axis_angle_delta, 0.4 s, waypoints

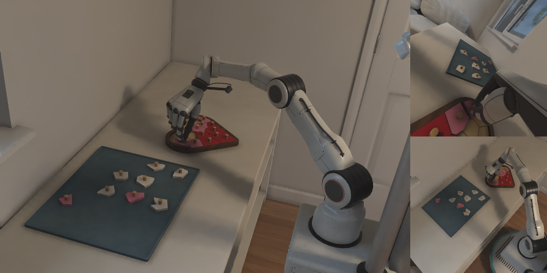R 680 -247 835, 6 13 -99, 33 93 14, 0, tips 21 51 177, 22 82 178, 10 63 92, -15 59 82, -31 59 74. Base. Camera 159 1271 1775, 24 -83 -50, -95 -31 7

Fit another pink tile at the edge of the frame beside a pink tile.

position: -0.1 -0.3 -0.5; rotation: 0.97 0.25 0.00 2.2; thumb: 0.1 0.9 -0.2; index: 0.1 -0.8 -0.2; middle: 0.0 0.0 0.0; ring: 0.0 0.0 0.0; little: 0.1 0.0 0.0
base: 0.0 0.0 0.0
